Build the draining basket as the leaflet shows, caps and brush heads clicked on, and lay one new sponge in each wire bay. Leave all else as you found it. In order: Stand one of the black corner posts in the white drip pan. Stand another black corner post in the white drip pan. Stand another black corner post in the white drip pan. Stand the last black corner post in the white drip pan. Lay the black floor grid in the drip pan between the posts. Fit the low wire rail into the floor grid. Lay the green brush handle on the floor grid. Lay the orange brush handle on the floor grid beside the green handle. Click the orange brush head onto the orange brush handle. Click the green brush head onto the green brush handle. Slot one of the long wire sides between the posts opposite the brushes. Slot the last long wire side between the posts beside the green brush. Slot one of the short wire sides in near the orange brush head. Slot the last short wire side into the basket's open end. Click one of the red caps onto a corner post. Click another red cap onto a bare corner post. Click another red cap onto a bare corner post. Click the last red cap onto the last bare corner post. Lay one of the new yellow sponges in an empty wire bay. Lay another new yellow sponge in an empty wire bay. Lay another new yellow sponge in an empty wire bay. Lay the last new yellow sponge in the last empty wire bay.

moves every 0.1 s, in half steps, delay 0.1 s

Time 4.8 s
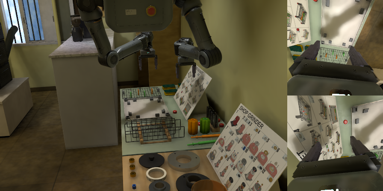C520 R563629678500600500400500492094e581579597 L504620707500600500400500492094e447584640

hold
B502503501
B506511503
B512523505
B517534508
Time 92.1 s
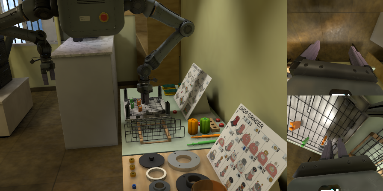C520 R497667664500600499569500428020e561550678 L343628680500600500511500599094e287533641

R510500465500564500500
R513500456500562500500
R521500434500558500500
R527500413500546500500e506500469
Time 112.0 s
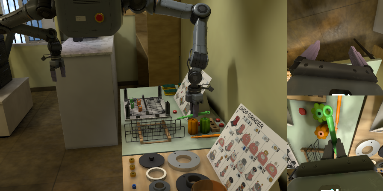C520 R558655586500600500536499407014e574529631 L354628697500600500531500595094e291532670

R436500586501472502500
R436500586501472502500
R436502586500474500500
R436502586500474500500
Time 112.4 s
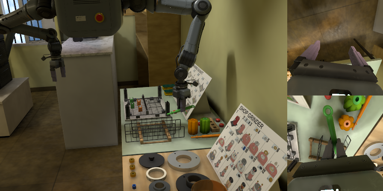C520 R544655605500600500556500417014e576523635 L354628697500600500531500595094e291532670

R436500586500472500500
R436500586500472503500
R436500586500472503500
R436500586500474500500
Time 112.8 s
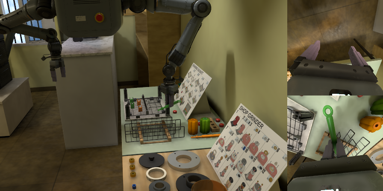C520 R530655624500600500572500431014e576523637 L354628697500600500531500595094e291532670

R435500585500474500500
R437500583500472500500e491538530
R438500585500472500500
R436500589500474500500
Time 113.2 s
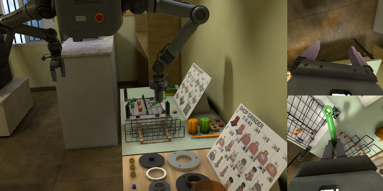C520 R515655643500600500585500448014e575530642 L354628697500600500531500595094e291532670

R438502585500474500500
R438500585500472500500
R438500585500472500500
R436500586497472500500
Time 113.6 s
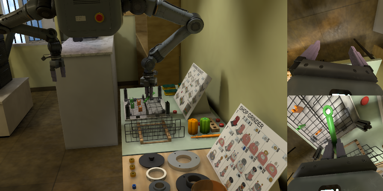C520 R501655663499600501594501467014e570542653 L354628697500600500531500595094e291532670

R437500583497472500500
R437500583500472500500
R438500585500472500500e435542582
R438502585499472498500
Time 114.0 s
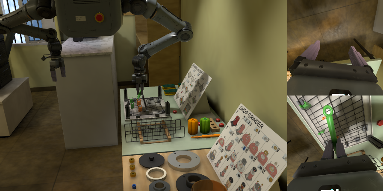C520 R487655682499600500599501488014e559555668 L354628697500600500531500595094e291532670

R438504585500472500500
R441510577500476500500
R464528548500484500500
R485546520
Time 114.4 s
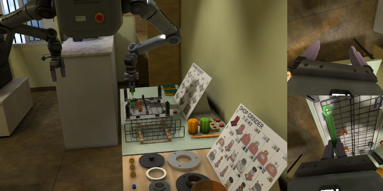C520 R474657700499600499600501507014e544562685 L354628697500600500531500595094e291533670

R498544501
R502532499
R500526500
R500522500
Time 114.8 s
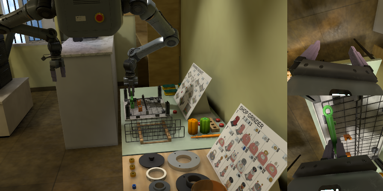C520 R473665701499600499600501508014e541565685 L354628697500600500531500595094e291533670

R500512500
R502504499
hold
hold
